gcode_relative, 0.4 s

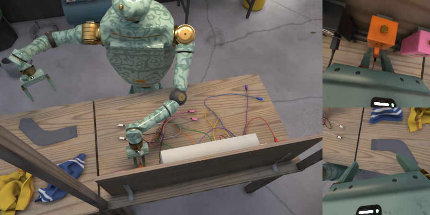R 341 -491 263, 42 30 -86, 58 -82 0, 110. L 645 40 83, 56 14 -82, 26 -97 1, 28. Base. Camera 988 181 1320, -49 -4 -87, -6 100 -1

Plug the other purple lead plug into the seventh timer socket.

T2 G91 G1 X-6.9 Y-2.7 Z8.4 A0.0 B0.0 C0.2 S27.7
